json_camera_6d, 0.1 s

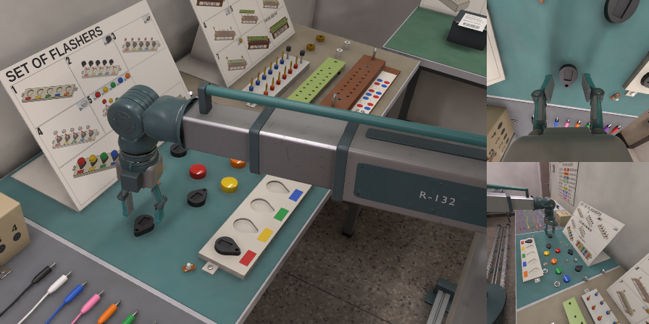R -191 94 1021, -6 77 63, 96 21 -16, 50. Camera 771, 6 -77 -63
{"arm": {"position": [-0.191, 0.094, 1.021], "rotation": [0.259, -0.597, 0.759, 0.964, 0.210, -0.164], "gripper": 0.050}}

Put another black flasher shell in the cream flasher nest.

{"arm": {"position": [-0.191, 0.099, 1.025], "rotation": [0.258, -0.597, 0.760, 0.964, 0.209, -0.163], "gripper": 0.050}}
